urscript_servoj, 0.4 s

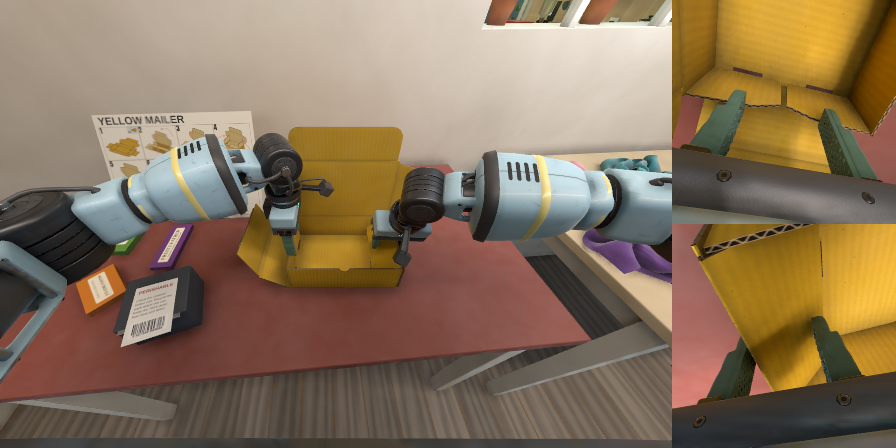R joints 123 34 -105 103 75 -67 74, 554 -124 63, 29 9 -95, -2 100 8, 49. L joints 112 24 -83 86 -98 94 -27, 554 104 85, 0 1 -100, -100 -2 0, 66. Torso joints 370. Base. Head 0 46. Camera 205 0 493, 70 0 -72, 0 -100 0
servoj([2.1500, 0.5855, -1.8315, 1.8058, 1.3048, -1.1638, 1.2929]) # right
rq_move(142) # right
servoj([1.9462, 0.4127, -1.4489, 1.5050, -1.7120, 1.6352, -0.4749]) # left
rq_move(103) # left
set_torso([0.370])
set_base([0.000, 0.000, 0.0000])
set_head([0.0017, 0.8031])

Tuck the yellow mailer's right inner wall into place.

servoj([2.1177, 0.5781, -1.9117, 1.8942, 1.0132, -1.1793, 1.4950]) # right
rq_move(226) # right
servoj([1.9321, 0.4119, -1.4571, 1.4965, -1.7217, 1.6191, -0.4820]) # left
rq_move(104) # left
set_base([0.000, 0.000, 0.0005])
set_head([-0.0008, 0.8032])
